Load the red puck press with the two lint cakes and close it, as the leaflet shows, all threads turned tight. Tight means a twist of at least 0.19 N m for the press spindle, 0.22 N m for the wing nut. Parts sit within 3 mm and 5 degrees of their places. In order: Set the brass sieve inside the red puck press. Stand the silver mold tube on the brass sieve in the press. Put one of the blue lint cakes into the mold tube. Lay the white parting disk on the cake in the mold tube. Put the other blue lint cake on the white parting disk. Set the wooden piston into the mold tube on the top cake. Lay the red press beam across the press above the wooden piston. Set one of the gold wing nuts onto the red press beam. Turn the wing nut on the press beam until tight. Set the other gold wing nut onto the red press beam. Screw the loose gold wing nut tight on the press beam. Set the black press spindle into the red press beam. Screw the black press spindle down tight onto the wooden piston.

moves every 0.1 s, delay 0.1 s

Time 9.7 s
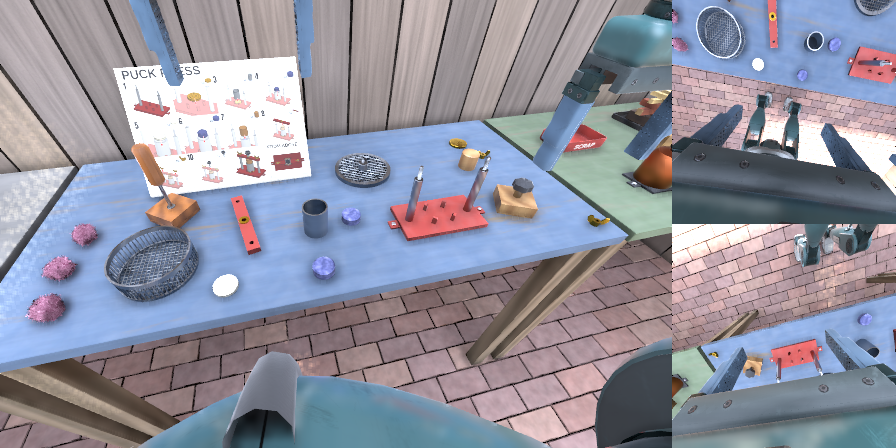C545 R571546322500600501402500481110e620502265 L477525324500600501598500518110e422483274

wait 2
R501500500
R502500499500501501500
R504500499500502501500
R506500498500503501500e503503494
R507500498501503502500e504503492
R507500497501504503500e505505491
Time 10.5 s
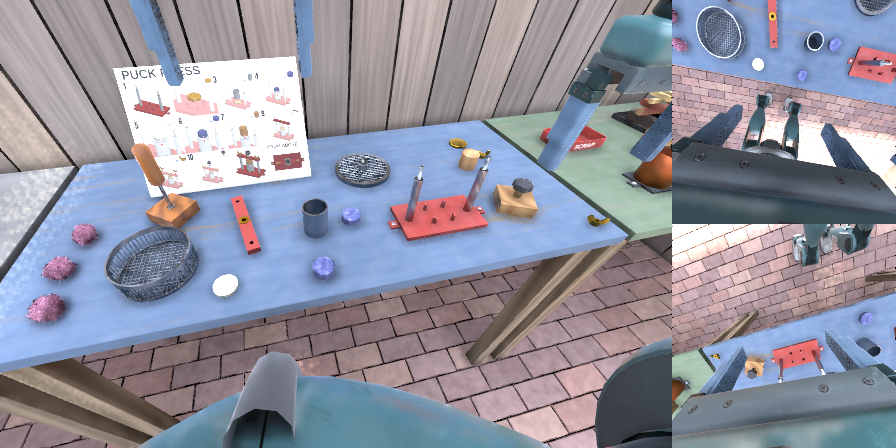C545 R572546321499600501401499484110e621503264 L477525324500600501598500518110e422483274

R508500497500504503500e506507491
R509501496500505503500e506509491
R509501496500505504500e507511490
R509502496500505505500e507512490
R509503496500505505500e508515491
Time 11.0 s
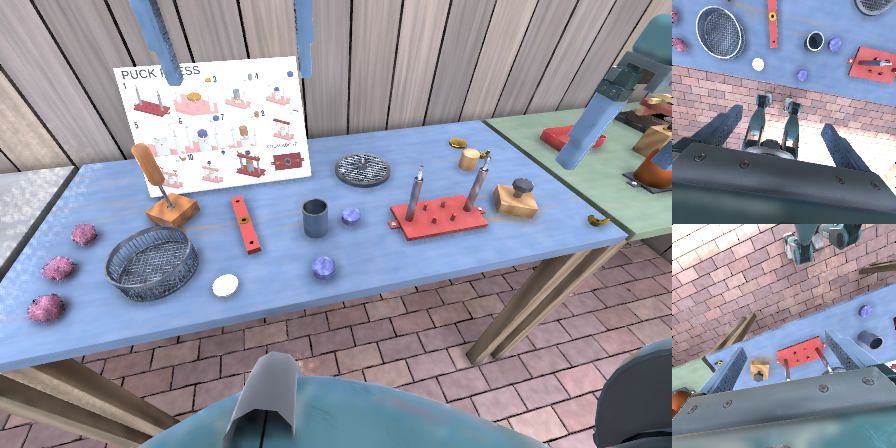C545 R577546319493600502401493492110e624508259 L477525324500600501598500518110e422483274

R508504496500505505500e507515493
R506505496499505506500e507516493
R504506496499504507500e507518493
R503507496499503507500
R501507497499503507500
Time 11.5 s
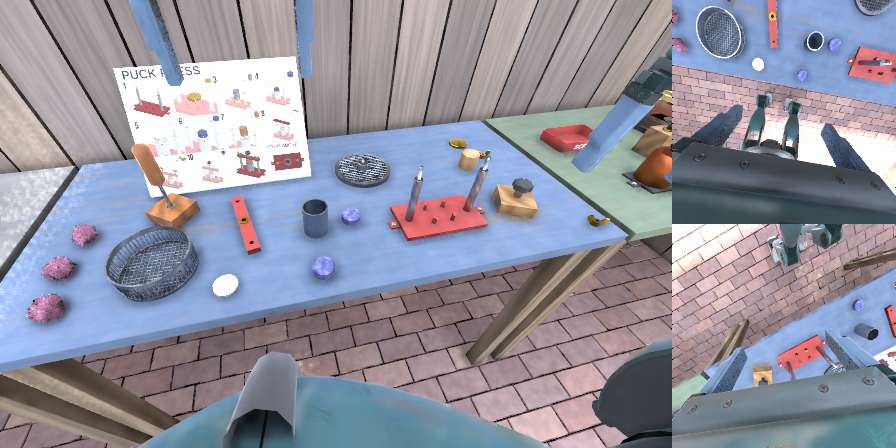C545 R581548317482598502402482501110e628517255 L477525324500600501598500518110e422483274

R498507498499502507500e505521500
R495507499499501507500e504523505
R493507499498500507500e503522507
R491506500498499506500e502520509
R488506501499498506500e501518511
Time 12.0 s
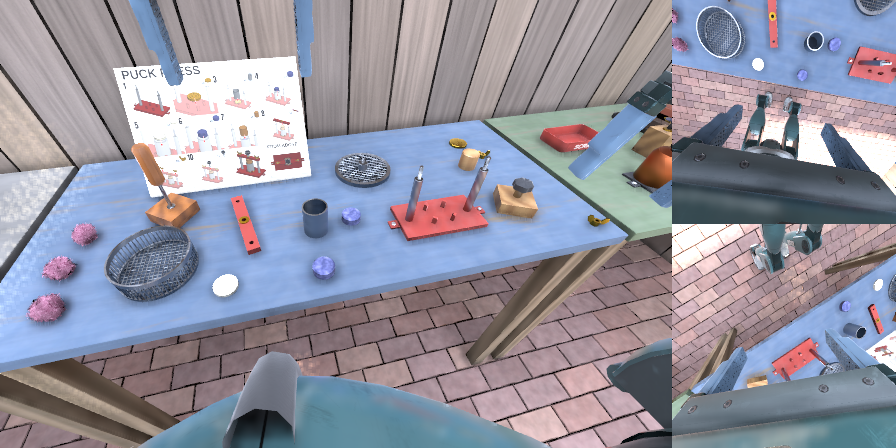C545 R579552316469595501405469505110e631528255 L477525324500600501598500518110e422483274

R486505502499497505500e501517512
R485503502499496504500e499514516
R483502502499495503500
R482500502499494502500
R482499502499494501500e494508522
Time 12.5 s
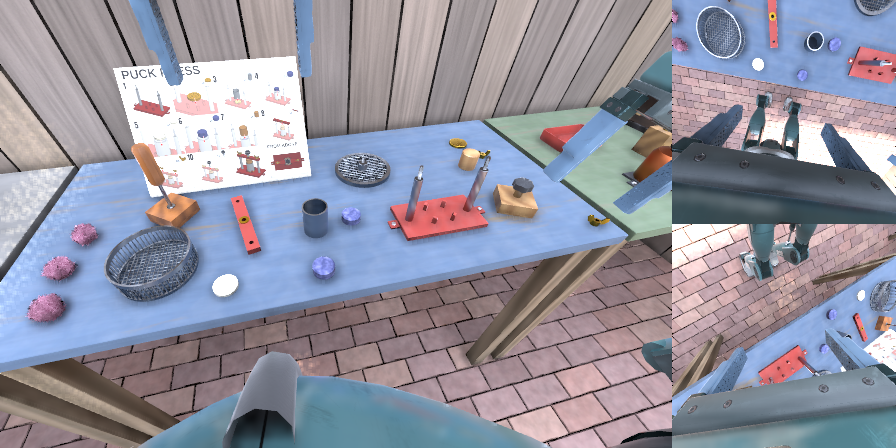C545 R572554317461592497408461500110e631536262 L477525324500600501598500518110e422483274

R482498502499494500500e494501520 Le499498500
R482497501500494498500e494496518 Le499500500
R482495501501494497500e492494520
R483494501501494496500e492491520 Le500500500
R486494501501495495500e492490517
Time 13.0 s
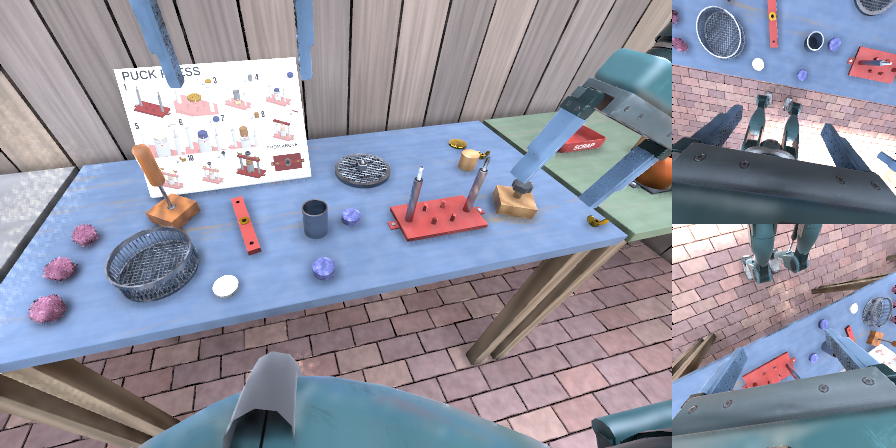C545 R562554318463592492408462490110e627538273 L477525324500600501598500518110e422483274

R488493500501496494500e492488516
R489493500501496494500e493486513
R491493500502497494500e493483510
R493493500502497493500e493483509
R495493499502498492500e493481507
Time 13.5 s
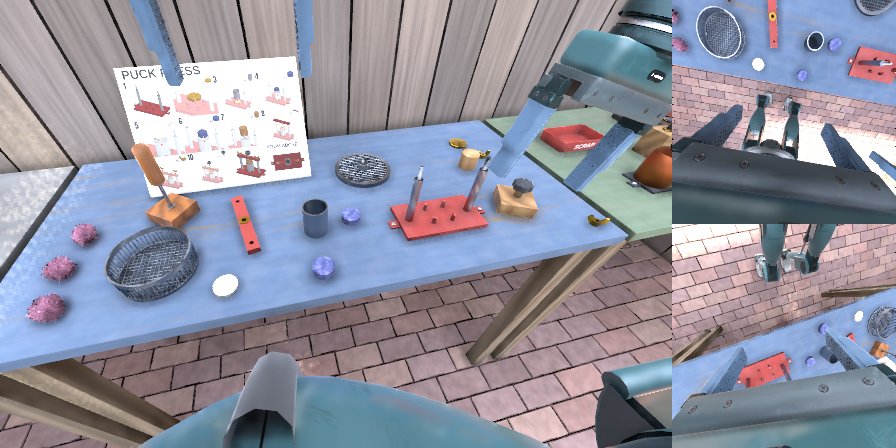C545 R556550318473596491406472482110e623530281 L477525324500600501598500518110e422483274

R496493499502499493500e493481505
R498493499503500493500e494481502
R499494500503500493500e494483502
R500494500502500493500e495484501
R501494500502501494500e495485500
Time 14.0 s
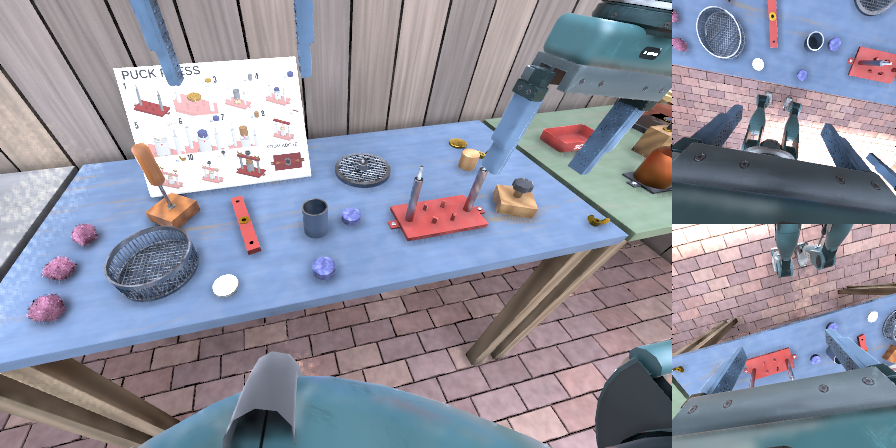C545 R554546318487599495403486479110e620520284 L477525324499600501598500518110e422483274

R502494500502501495500e496486498
R502495499502501495500e496488498
R502496499502501496500e497490498
R501496500501501496500e498491498
R501497500501501497500e498492498
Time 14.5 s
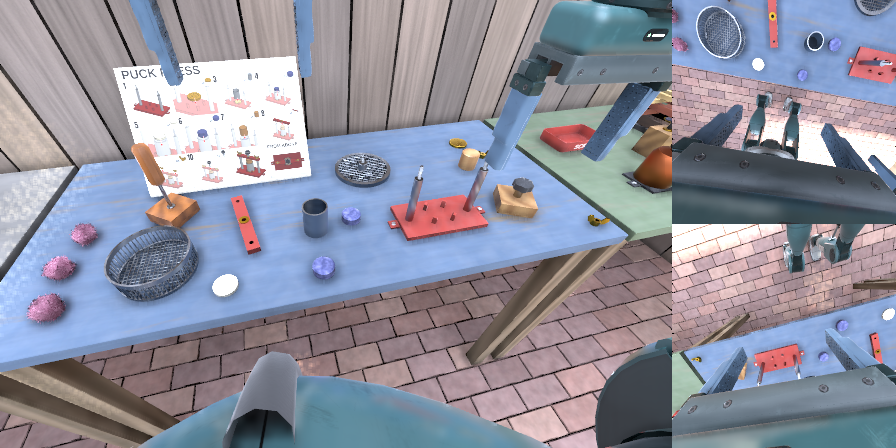C545 R554543317497600499402496481110e618513283 L477525324500600501598500518110e423483274

R501498500501501498500
R501499500
R501499500
hold
hold
hold
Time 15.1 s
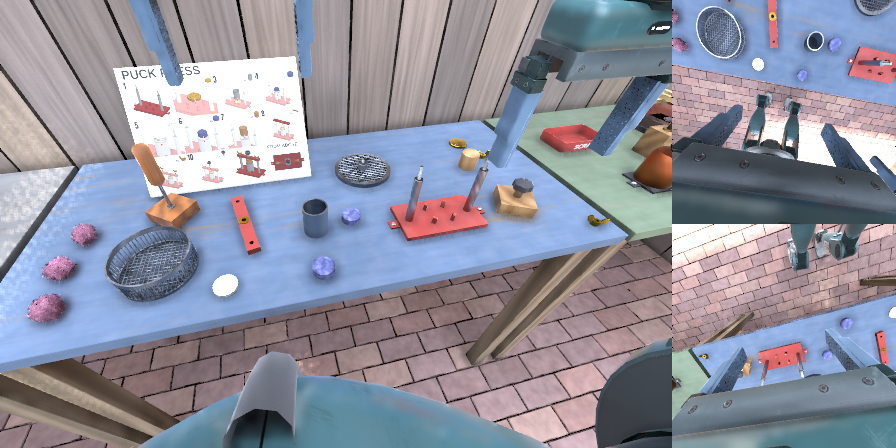C545 R555542317500600500402500482110e617511282 L477525324500600501598500518110e422483274

B500499500
B501497502
B501494503
B502491505
B503487506
B504484508
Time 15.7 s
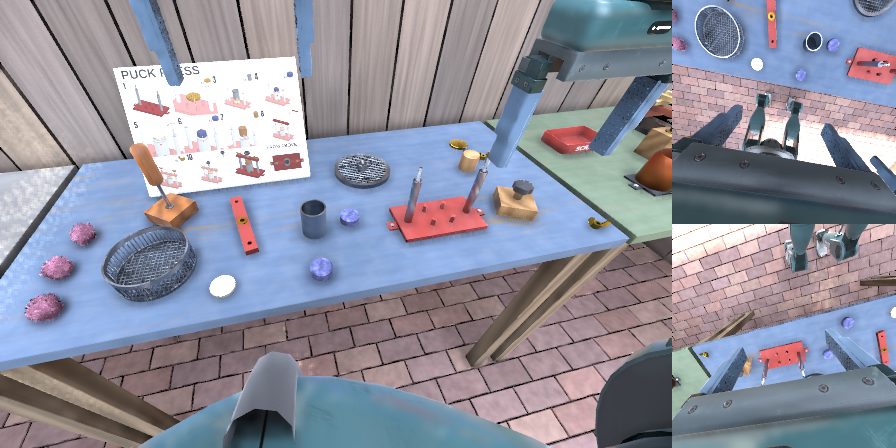C545 R555542317500600500402500482110e617511282 L477525324500600501598500518110e422483274

B504482509
B505479511
B506476512
B506474514
B507472515
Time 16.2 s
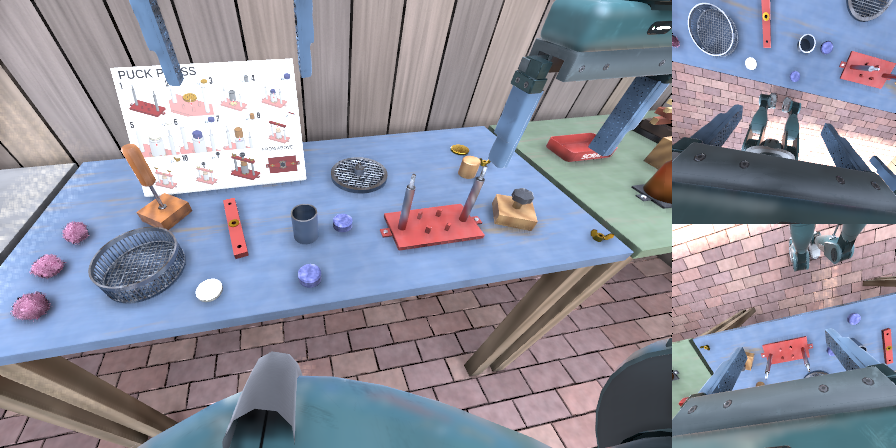C545 R555542317500600500402500482110e616511281 L477525324500600501598500518110e421483274

B508469516
B508467516
B508466517
B508464519
B509463520
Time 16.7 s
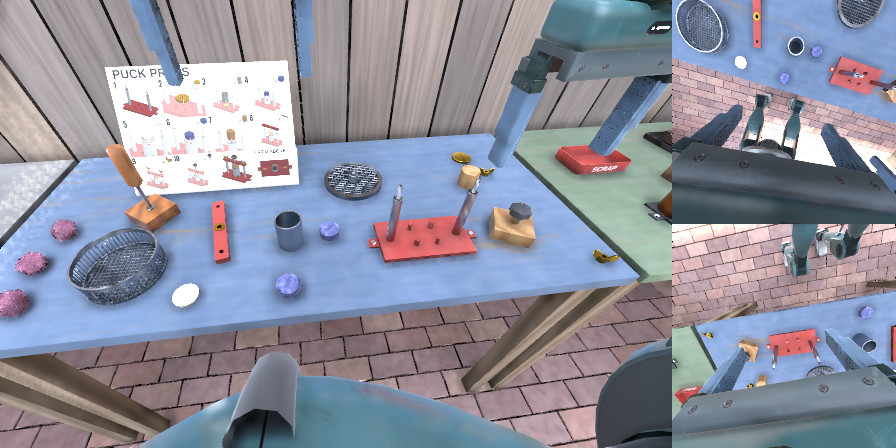C545 R555542317500600500402500482110e616511281 L477525324500600501598500518110e421483274

B509462520
B510461520
B510460520
B510460520
B510460521
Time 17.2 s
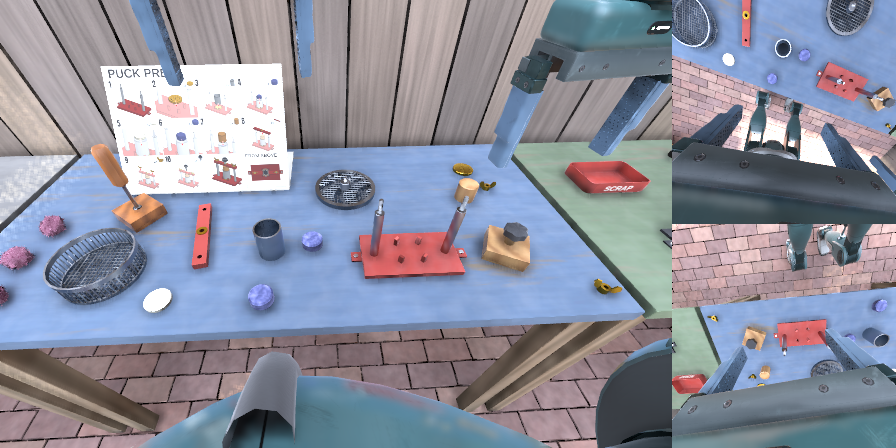C545 R555542317500600500402500482110e616511281 L477525324500600501598500518110e421483274

B510460521
B510460520
B510460520
B509462520
B509463519
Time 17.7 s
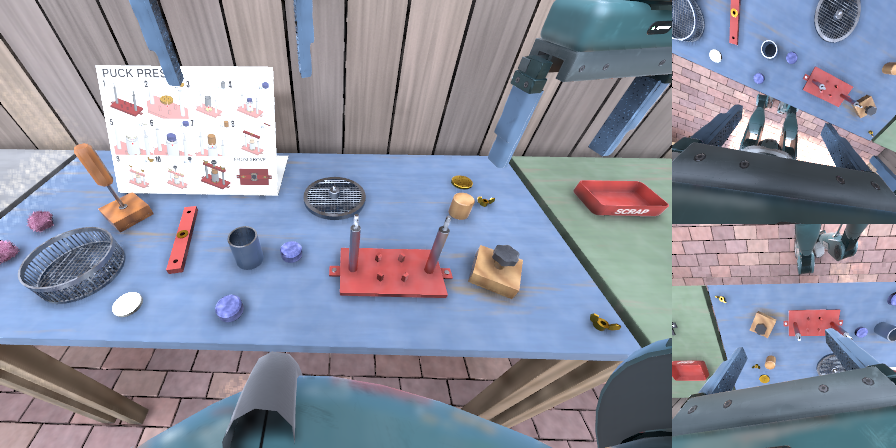C545 R555542317500600500402500482110e616511281 L477525324500600501598500518110e421483274

B509464519
B508465518
B508467517
B507470515
B507472515
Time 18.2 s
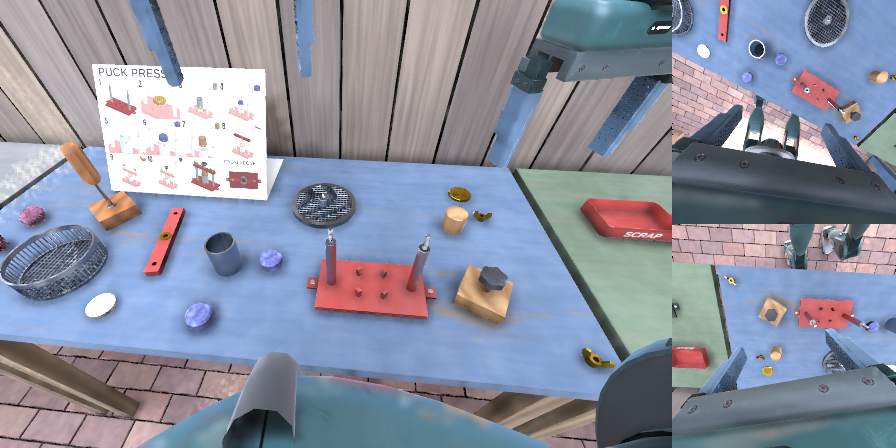C545 R555542317500600500402500482110e616511281 L477525324499600501598500518110e421483274

B506474514
B506476512
B505479510
B504481509
B503485508
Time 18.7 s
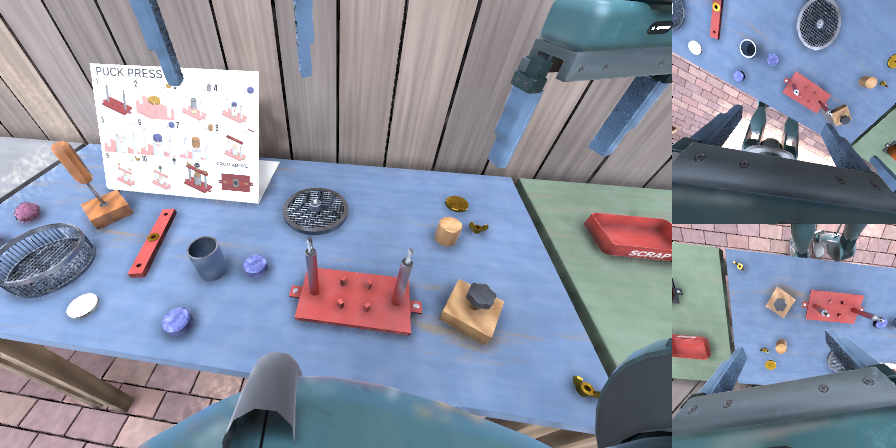C545 R555542317500600500402500482110e616511282 L477525324499600501598500518110e422483274

B503488507
B503491505
B502493503
hold
hold
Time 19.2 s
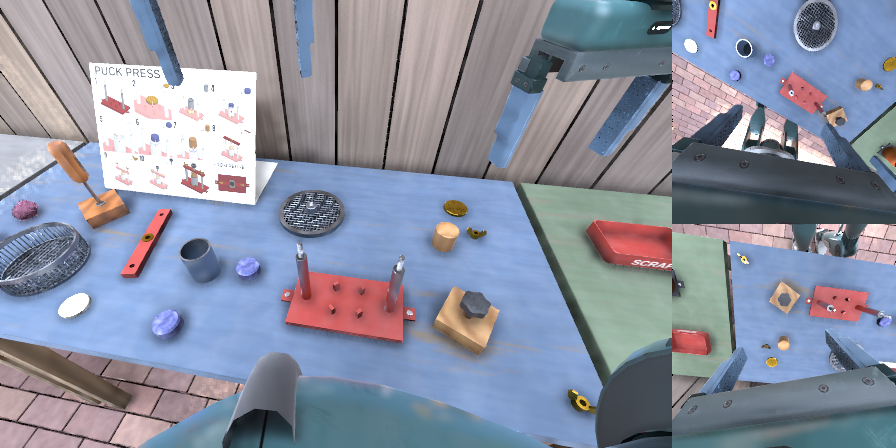C545 R555542317500600500402500482110e617511282 L477525324499600500598500518110e422483274

hold
hold
hold
hold
hold
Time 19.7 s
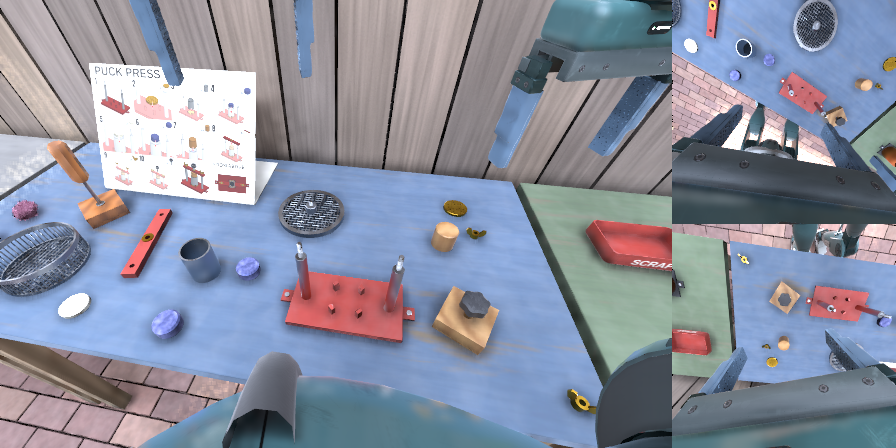C545 R555542317500600500402500482110e617511282 L477525324500600501598500518110e422483274

R500501501500501500464 L499500499
R502506506500504500500 L492502496
R504513512500508500500 L483504492
R505522521500514500500 L471506487
R507530529500520500500 L461508482e462503480
R509535534500524500500 L454510479e457506475
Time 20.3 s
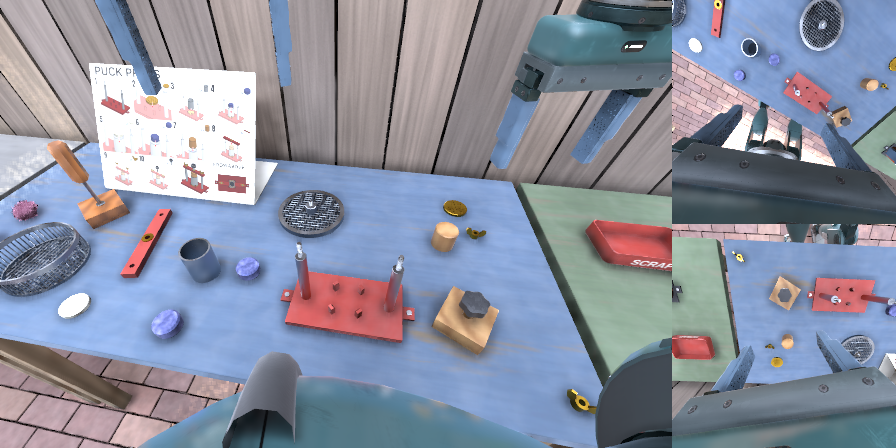C545 R556547322500600500400500493082e617513284 L471526321500600501598500518110e415484271

R510537535500525500500 L452510477e457509474
R511538536500525500500 L452510477499500500500e458513472
R510537536501525500500 L452511478e461516471
R510538537501525500500 L452511477e463519470
R510537537501525500500 L452510477e465521469
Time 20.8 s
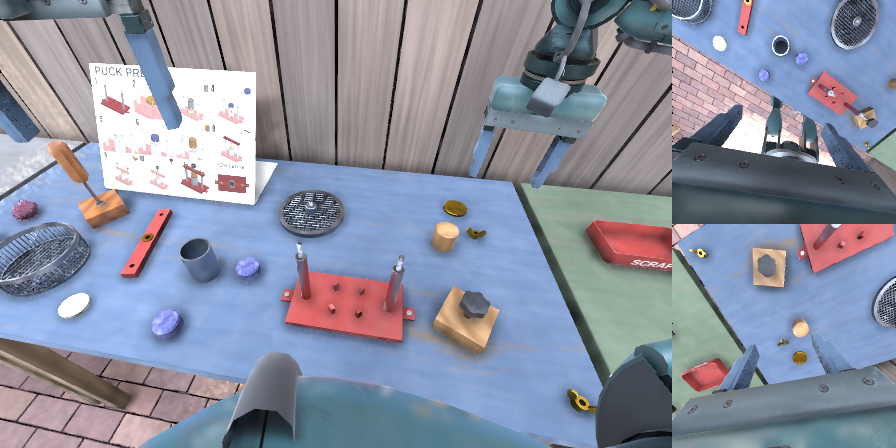C545 R562567341500600499407500538074e616518289 L445532309500600501598500518110e392489256

R510537537501525500500 L452510477e467524468
R510538537501525500500 L452511477e470527468
R510537537501525500500 L455510479e475527470
R510537537500525500500 L459508481499500500500e480526473
R510538537500526500500 L469507485e486521480
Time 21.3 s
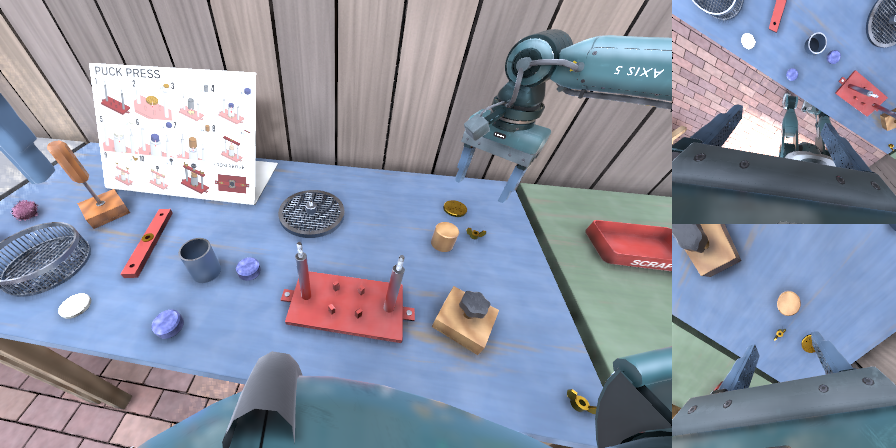C545 R568588360500600500434500575074e609521298 L420537297500600501598500518110e376503239

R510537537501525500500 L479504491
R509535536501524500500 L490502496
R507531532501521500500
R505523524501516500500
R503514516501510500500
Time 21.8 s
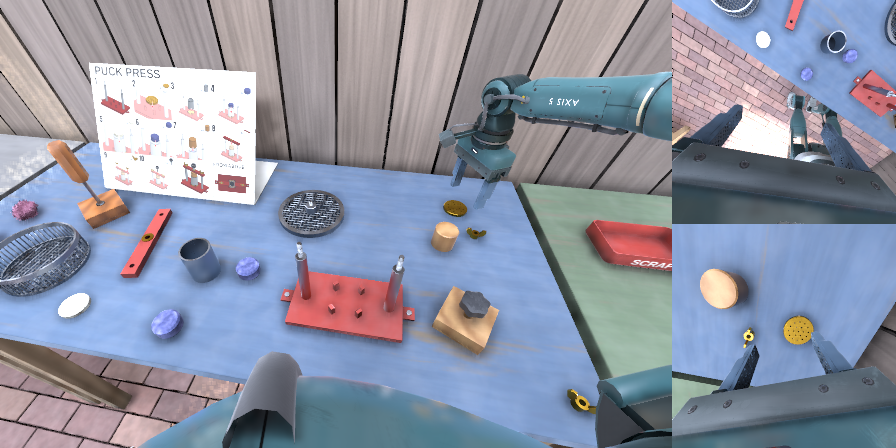C545 R573607378500600499472501596074e597530310 L410539292500600500598500518110e371509233

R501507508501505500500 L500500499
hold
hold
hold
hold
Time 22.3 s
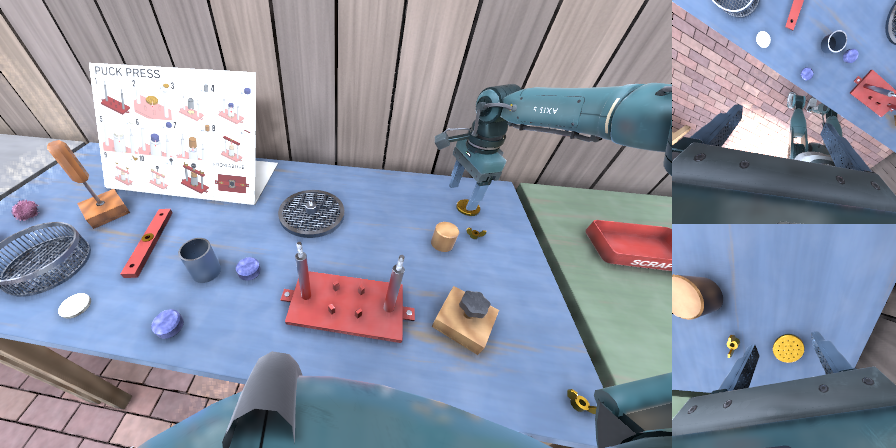C545 R574611382500600500482500598074e593533313 L410539292500600500598500518110e371509233

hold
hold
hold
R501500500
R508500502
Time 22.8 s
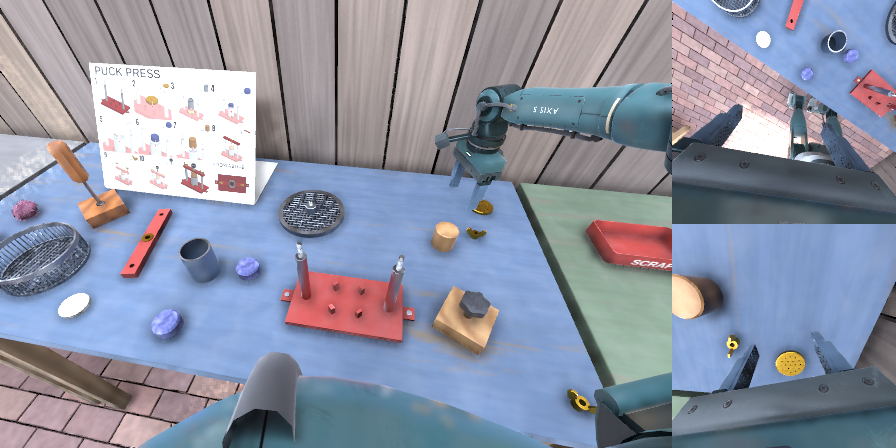C545 R574611382500600500481500598074e593533313 L410539292500600500598500518110e371509233

R517500503
R527500504
R532499506500500501500
R528499505
R519500503
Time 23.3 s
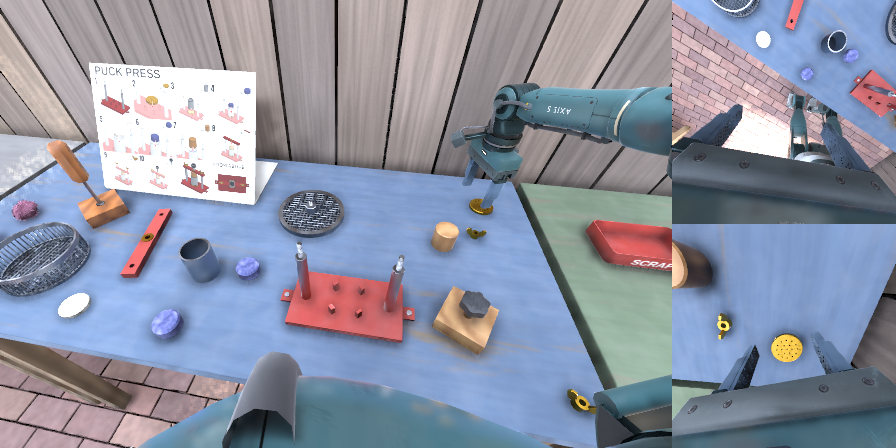C545 R584611384500600500481500598074e595535312 L410539292500600500598500518110e371509233

R510500502
hold
hold
hold
R500506500
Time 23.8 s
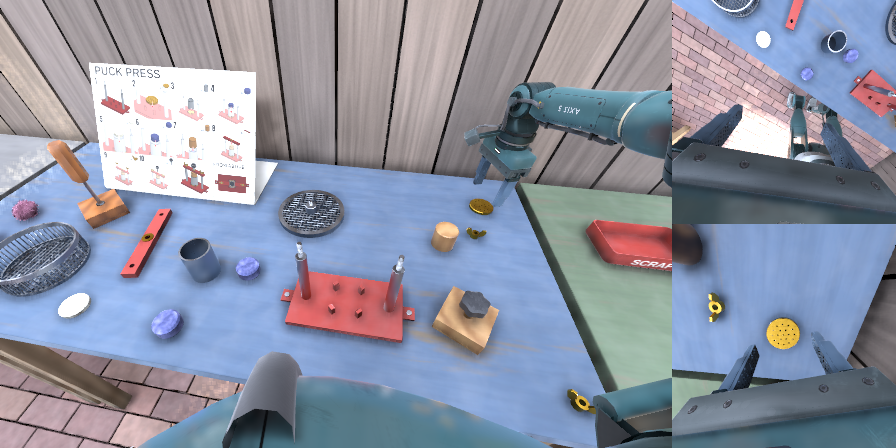C545 R590611385500600500481500598074e595536312 L410539292500600500598500518110e371509233

R501513500
R501519500
R500521500
R500518499
R501513500
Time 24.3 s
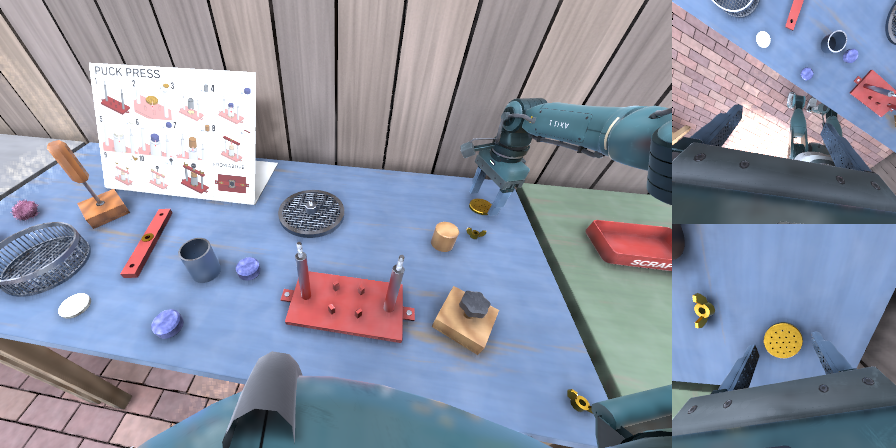C545 R590619385500600500481500598074e594540313 L410539292500600500598500518110e371509233

R500507500
hold
hold
R500500500501500499474
hold
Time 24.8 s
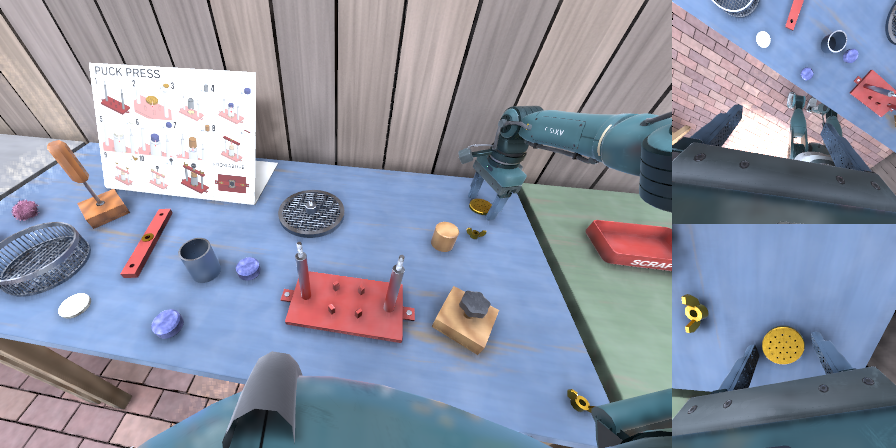C545 R590621385500600500481500598074e593542314 L410539292500600500598500518110e371509233

R501500500500500500500
R501500500
hold
hold
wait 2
R499491500e501492500
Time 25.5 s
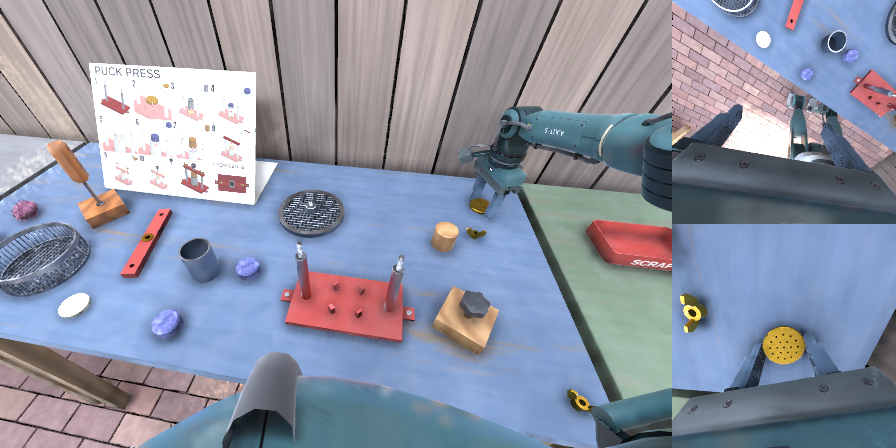C545 R590621385500600500481500598054e593542313 L410539292500600500598500518110e371509233

R495483499e501486500
R482477499500502500500
R467477498500504500500
R454482498500505500500
R448489497499506500500
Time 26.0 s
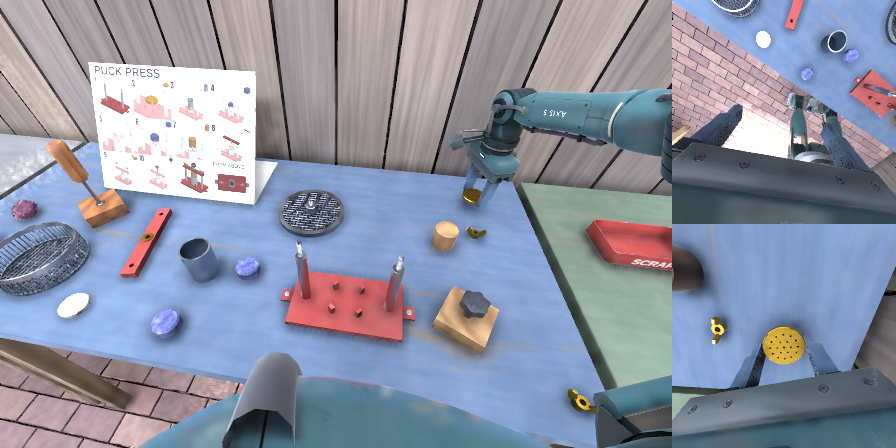C545 R580612384500600501485499599054e593535313 L410539292500600500598500518110e371509233

R445494497499506500500
R445494498500506500500
R447495497500506500500
R447494496500506500500
R447495491500507500500
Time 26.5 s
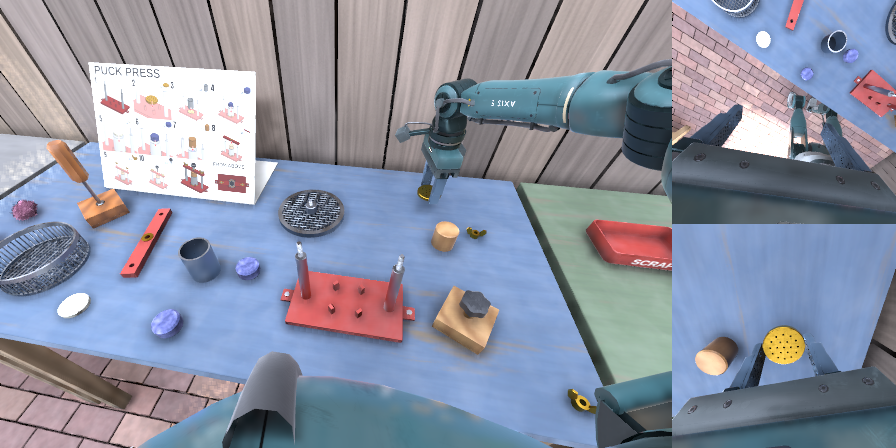C545 R551609383500600500496500600054e584531318 L410539292500600500598500518110e371509233

R448495486500507500500e479489505
R452496478500507500500
R456496471500507500500
R461497464500507500500
R468498459500508500500
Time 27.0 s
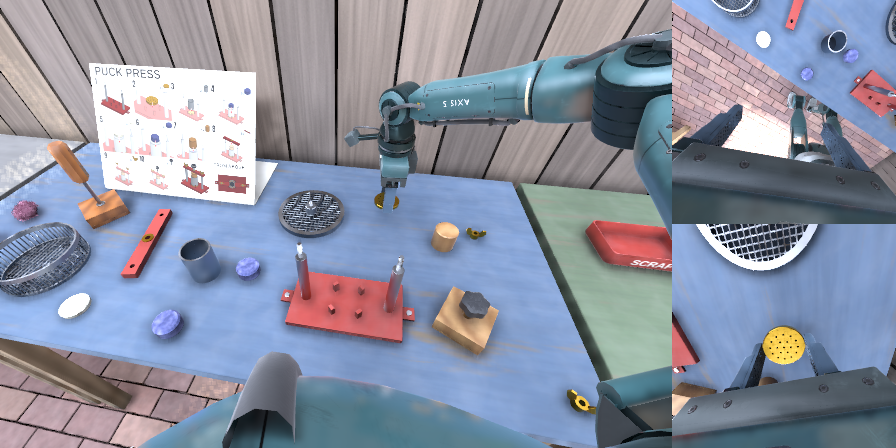C545 R525607372500600500509500600054e574526320 L410539292500600500598500518110e371509233

R474499453500508500500
R480499450500507500500e502483495
R484500449500506500500e502484495
R486500448499506500500e500484495
R487500447499507500500
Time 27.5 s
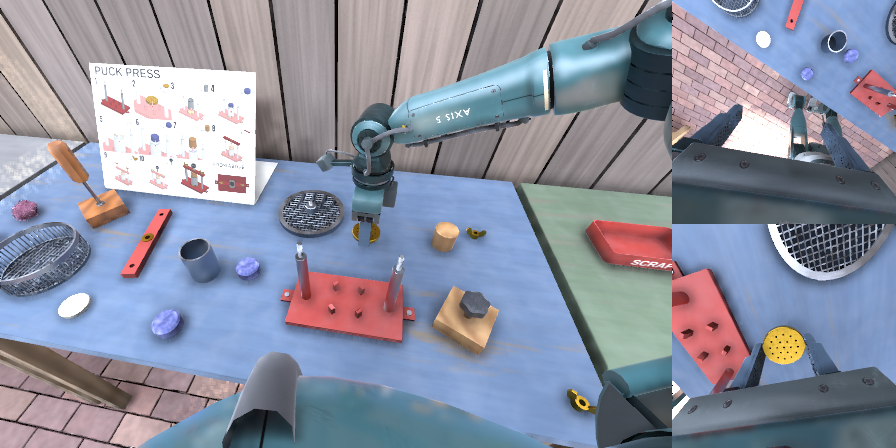C545 R513607346500600501521499598054e574518318 L410539292500600500598500518110e371510233

R487500448500507500500
R487500451500506500500
R489500456500505500500
R492500467500504500500
R494500478
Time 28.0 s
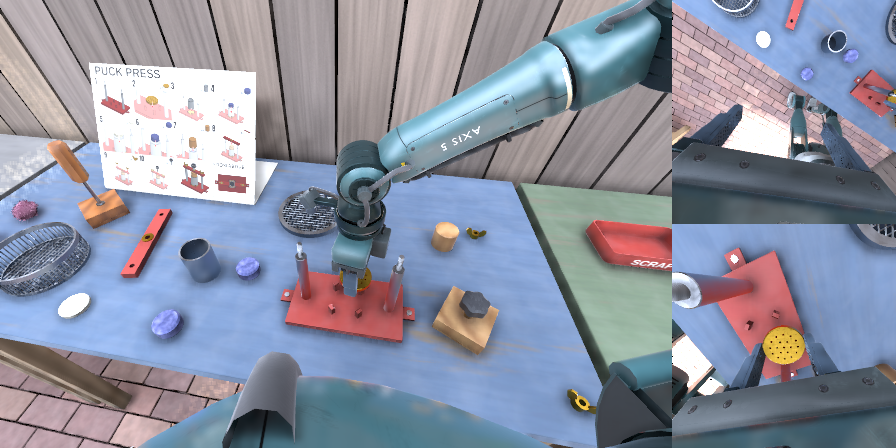C545 R506606320500600500531500595054e571511316 L410539292500600500598500518110e371509233

R497500490499501500500
hold
hold
hold
R499500500
R498502500
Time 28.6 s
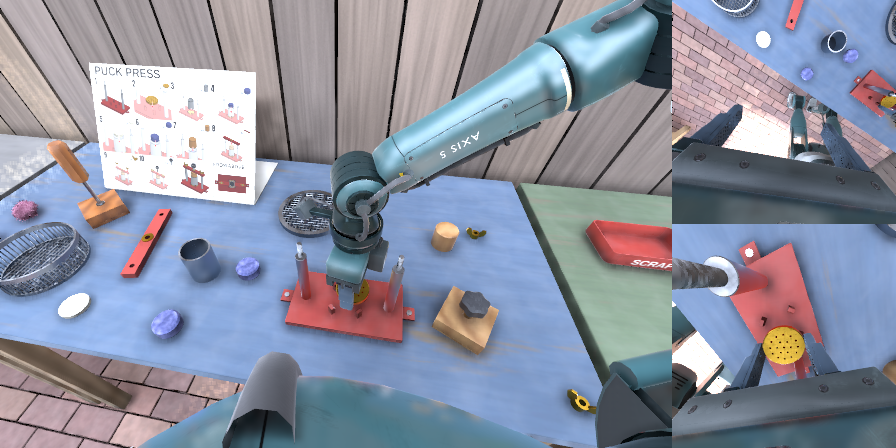C545 R505607316500600500533500595054e569510316 L410539292500600500598500518110e371509233

R498504501
R498505501
R498505501
R498505501
R498505501
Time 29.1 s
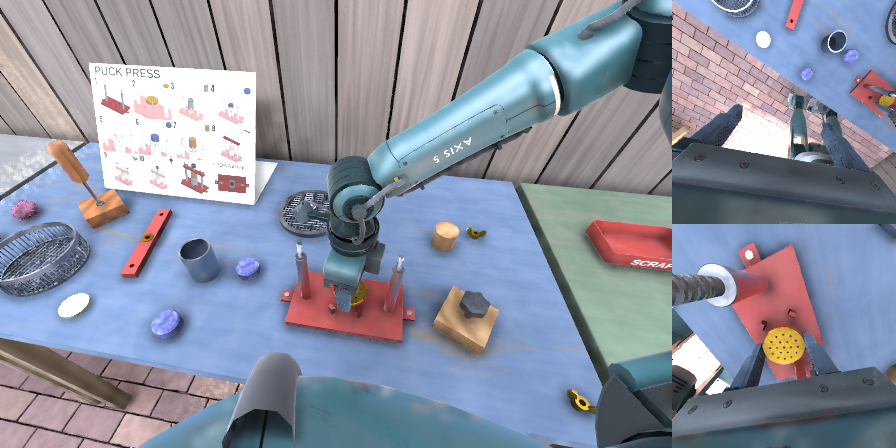C545 R504609316500600500533500595054e567512317 L410539292500600500598500518110e371509233

R498504501
R498504501
R499505501
R499505500
R500505500
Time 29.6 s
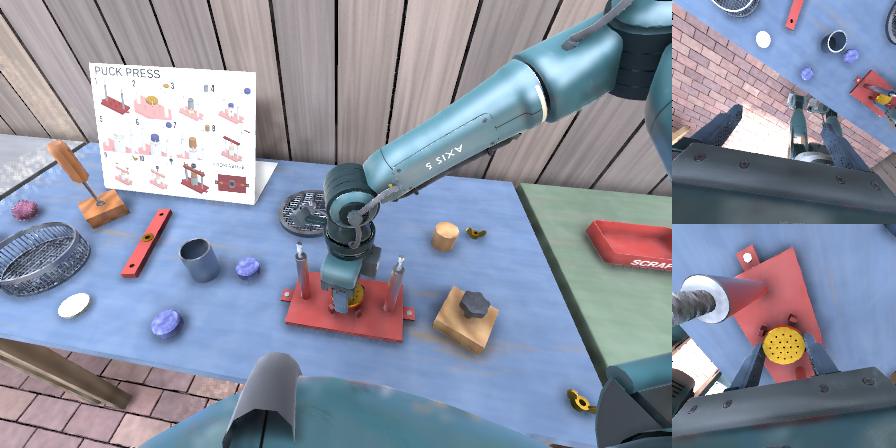C545 R503612317500600500533500595054e566513318 L410539292500600500598500518110e371509233

R500505500
R500505500e495498500
R500505500e496501501
R500504500501500500500e500506502
R500505500e504511503
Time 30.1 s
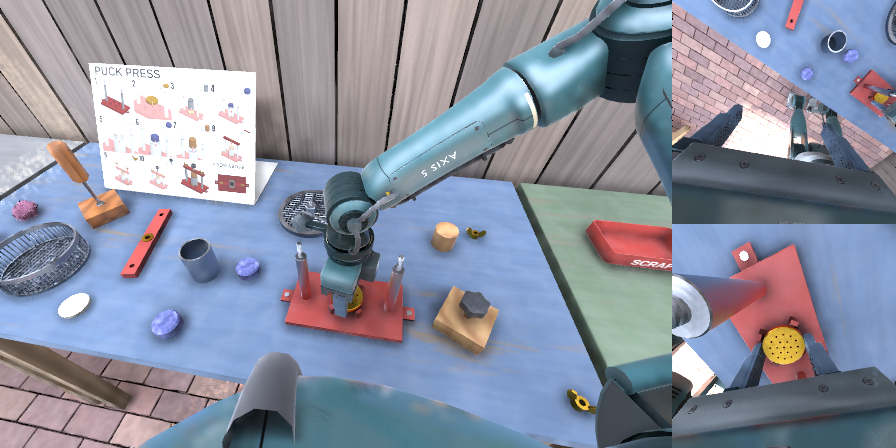C545 R503615317500600500533500595054e564514319 L410539292500600500598500518110e371509233

R500505500e503510502
R500505500e502509502
R500505500
R500503500
R500501500
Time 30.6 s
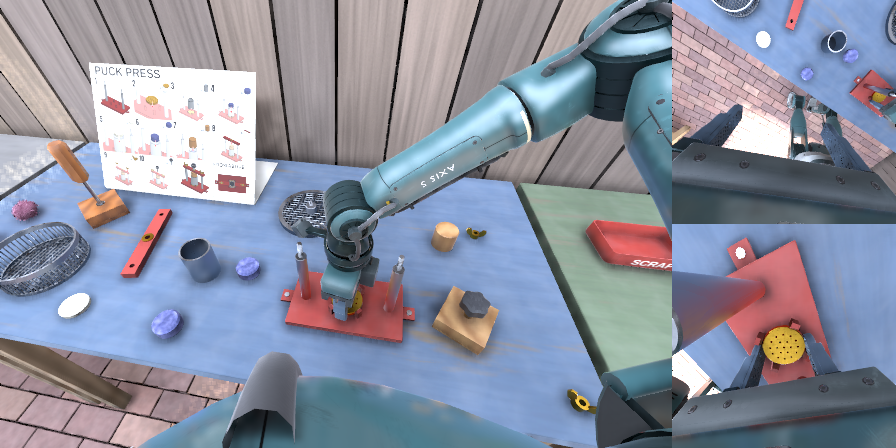C545 R503617317500600500533500594054e565519320 L410539292500600500598500518110e371509233

R500500500500500500514
hold
hold
hold
hold
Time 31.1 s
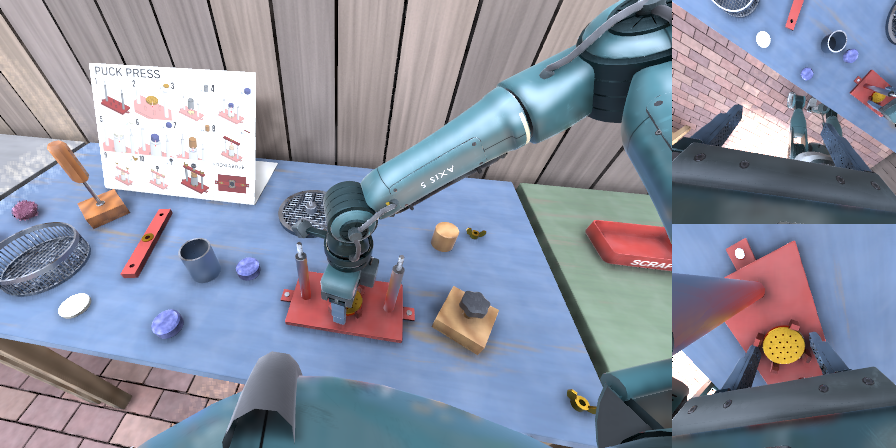C545 R503618317500600500533500594068e565519320 L410539292500600500598500518110e371509233

hold
R500492500 L503506505500500500464
R500482500 L506514511
R501469500 L510525519
R504459499 L513533526
R509454500 L515538529
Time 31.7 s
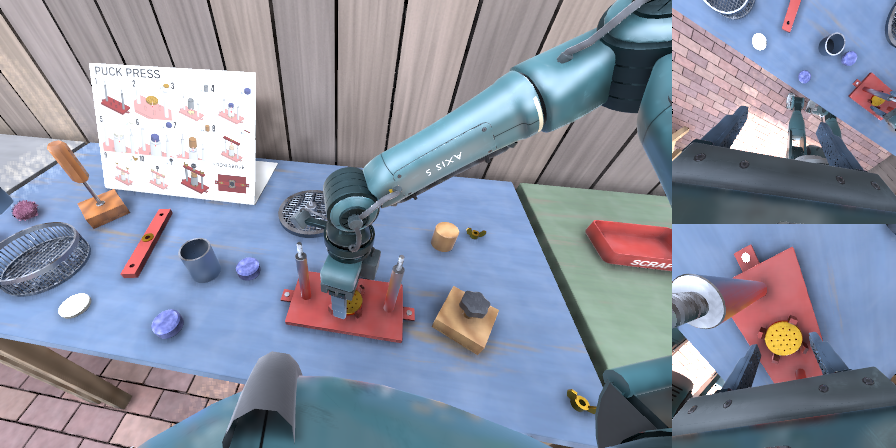C545 R503610317500600500533500594068e568515319 L413545297500600500598500518091e372509236

R515452500 L516540531e509497528
R521454500499500499500 L516541532e511497530
R527457500 L516541532
R533462501 L516541532
R537465501e540492473 L516540532
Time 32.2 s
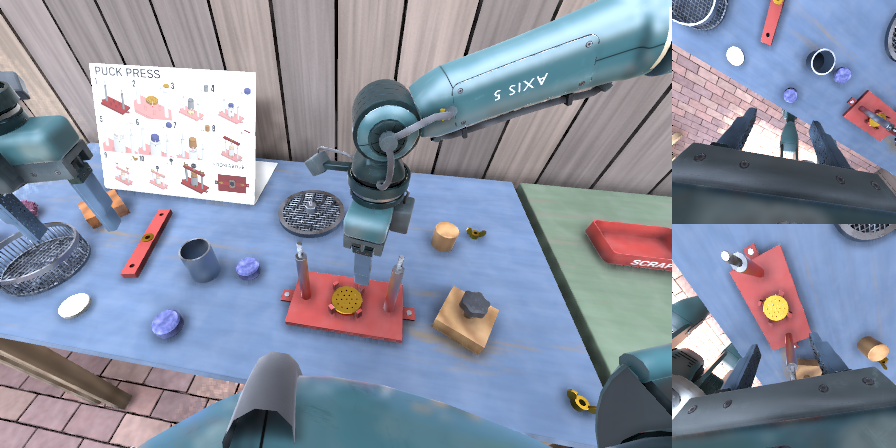C545 R512586318500600500533500594068e583505309 L421566313500600499598500518074e377509252

R539466502 L517541532
R539467502499500500500 L516541531
R539468502 L515538530e520511533
R540468502 L513534528
R540467502 L510525521
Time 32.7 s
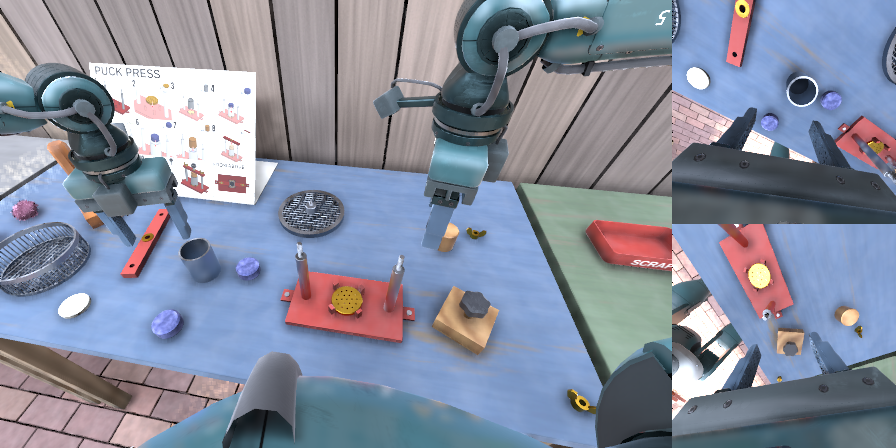C545 R533567319500600500533500594068e604505294 L430588330500600499598500518074e386514271

R539467502 L506517513
R537469502500499500500e520509477 L503508507
R534473502e515507481
R525480502
R516487501
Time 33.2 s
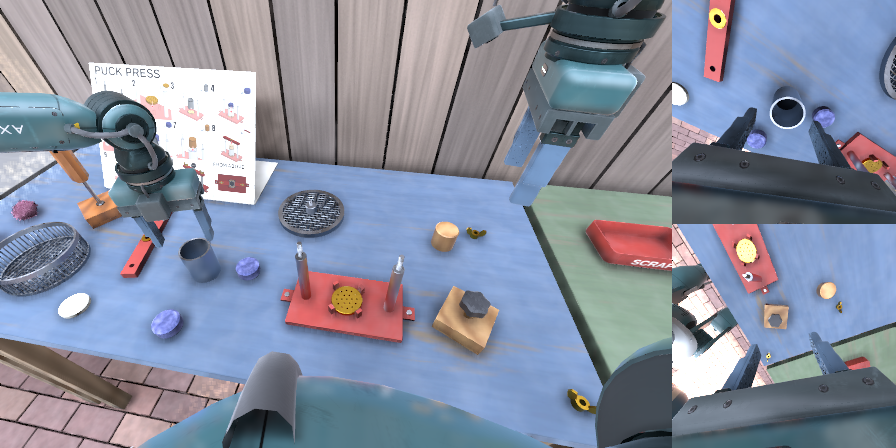C545 R553551320499600500532500595068e617510282 L433596336501600500598500518074e390518278

R508494501
hold
hold
R499500500
hold
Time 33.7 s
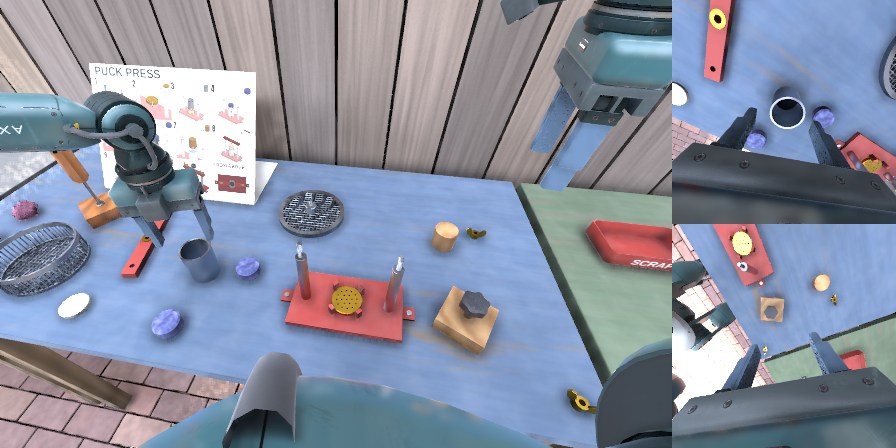C545 R558547320500600500532500595068e619511280 L433596336501600500598499518074e390518278

hold
L502506500500500501500
L504513500
L504519500
L502520500
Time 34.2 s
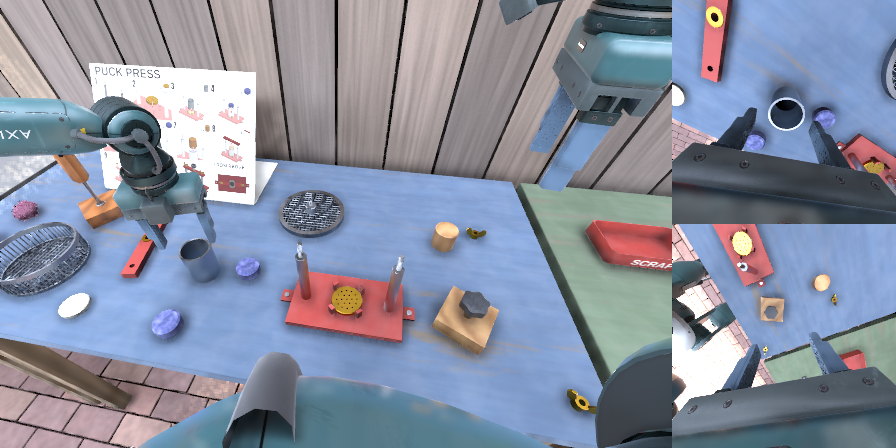C545 R558547320500600500533500595068e618511280 L434598336500600500598500518074e391519279

L501518500
L501513500
L500507500
hold
hold
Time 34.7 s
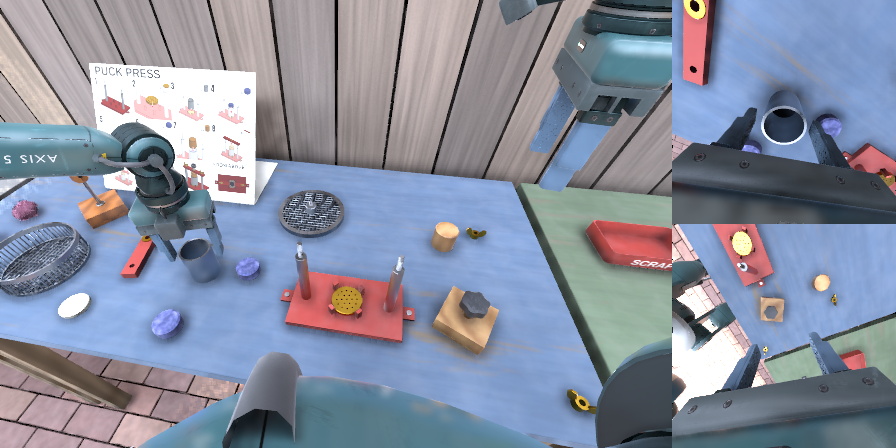C545 R558547320500600500533500595068e619511280 L434606336500600500598500518074e392523281

L500500500500500500475
hold
hold
hold
hold
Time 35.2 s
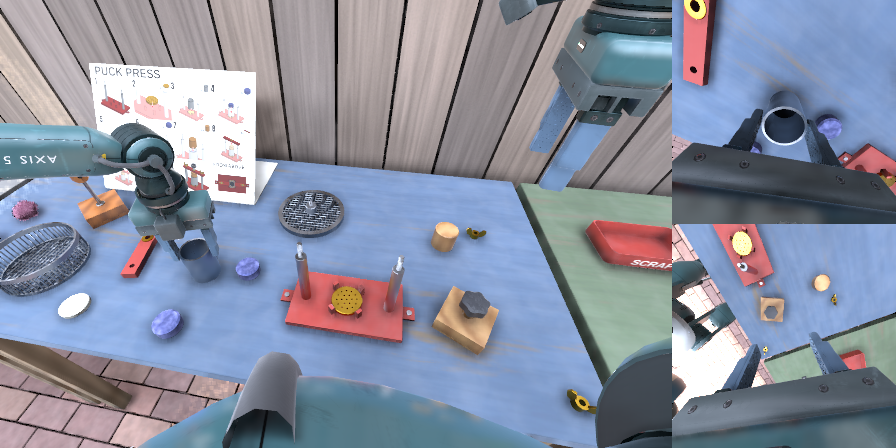C545 R558547320500600500533500595068e619511280 L434606336500600500598500518056e392523281

hold
L500500500500500500493
L500500500500500500504
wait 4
L500491500
L501481499
L505467499501499500500e500483494
L509456498501498500500e503477494
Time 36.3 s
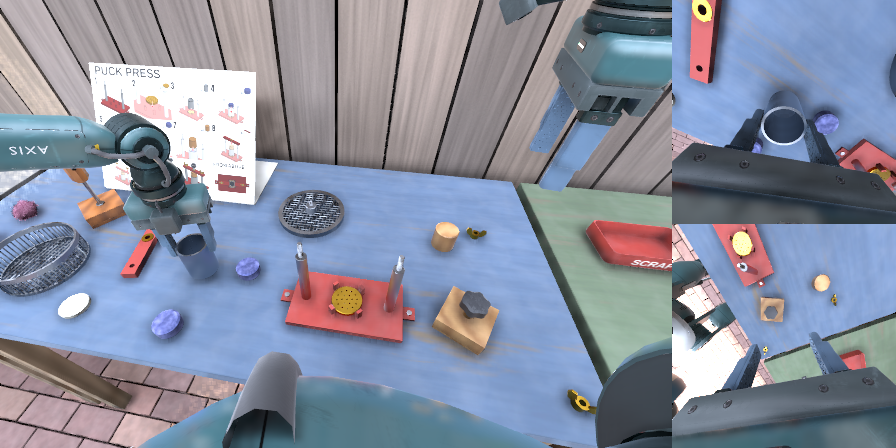C545 R558547320500600500533500595068e619511280 L435601336500600500598500518056e392521280

L517451497500496500500e506475495
L525453494500495500500e511476498
L533460492500493500500e515477501
L539465490500492500500e519479504
L544470488500491500500e523480506
